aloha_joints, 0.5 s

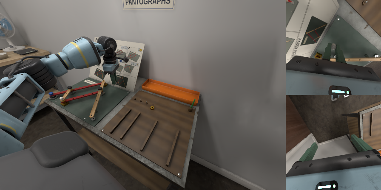R joints 154 48 -88 120 -58 101 -104, 384 -198 228, 0 0 -100, 0 100 0, 110. L joints 122 62 -81 73 -92 99 -52, 565 500 75, -1 -1 -100, -89 -46 1, 14. Torso joints 327. Base. Head 34 39. Camera 210 48 413, 64 44 -63, 56 -83 0
[2.135, 1.075, -1.411, 1.272, -1.610, 1.726, -0.899, 0.13, 2.685, 0.843, -1.529, 2.099, -1.020, 1.763, -1.823, 1.00, 0.327, 0.000, 0.000, 0.000, 0.600, 0.681]

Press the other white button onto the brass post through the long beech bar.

[2.149, 1.064, -1.398, 0.900, -1.672, 1.718, -1.241, 0.00, 2.685, 0.843, -1.529, 2.099, -1.020, 1.763, -1.823, 1.00, 0.327, 0.000, 0.000, 0.000, 0.600, 0.681]
